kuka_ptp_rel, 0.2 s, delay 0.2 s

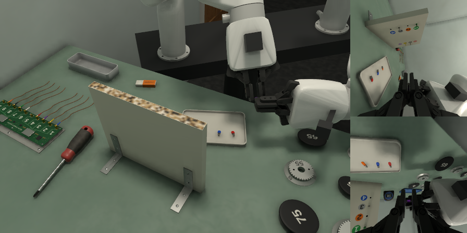R joints -140 6 147 143 -63 10 -100, 545 -227 922, 61 -2 -79, 18 98 12, 13. L joints 25 61 8 65 94 73 -48, 593 -218 917, -21 -98 0, -17 4 98, 3. Camera 997 -475 1339, -70 10 -71, 20 98 -6

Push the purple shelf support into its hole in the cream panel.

R: PTP_REL {A1 0.01, A2 0.00, A3 0.01, A4 0.01, A5 -0.03, A6 0.01, A7 0.05}
R: GRIP(0.0)
L: GRIP(0.0)
